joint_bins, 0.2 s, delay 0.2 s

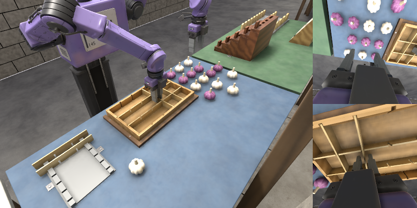R joints 118 -2 47 92 -39 -60 85, 449 31 37, 0 0 -100, 2 -100 0, 22. L joints 165 24 -2 116 -14 -59 28, 442 328 172, 0 0 -100, 2 -100 0, 60. Torso joints 709. Base. Camera 933 -426 582, -55 51 -66, 71 70 -5

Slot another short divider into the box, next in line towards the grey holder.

138 153 132 147 124 118 110 59 128 128 128 128 128 128 128 163 128 128 128 128
